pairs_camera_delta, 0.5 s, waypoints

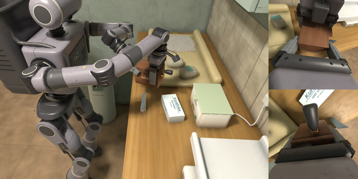R 109 -65 946, 0 77 64, -46 57 -68, 94. L 34 -114 956, 75 66 5, -46 58 -68, 94. Camera 708, 0 -76 -65

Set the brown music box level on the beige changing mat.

R: position x=-1 y=-2 z=-1 rotation rx=+0.1 ry=-0.2 rz=+0.2 grip=-40 | L: position x=+15 y=+13 z=+1 rotation rx=-0.1 ry=+0.1 rz=+0.0
